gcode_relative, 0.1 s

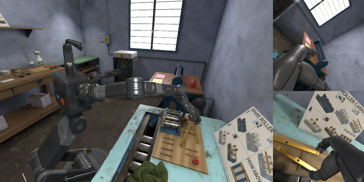R 472 -710 130, 3 1 -100, 23 -97 0, 60, tips 15 5 124, 23 80 125, 6 79 125, -10 40 66, -21 39 59. L 522 144 259, 65 -75 10, -76 -65 4, 96, tips 15 12 123, 21 -106 124, 4 -106 125, -13 -107 122, -28 -104 102. Base. Camera -271 -939 651, 65 64 -42, 71 -70 3

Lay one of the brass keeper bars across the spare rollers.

T1 G91 G1 X-1.2 Y0.6 Z-8.3 A-0.1 B0.2 C-0.3 S37.9
T1 M100 (thumb) 0.0 3.3 -0.2
T1 M100 (index) 0.0 -3.9 0.0
T1 M100 (middle) 0.0 -2.7 -0.1
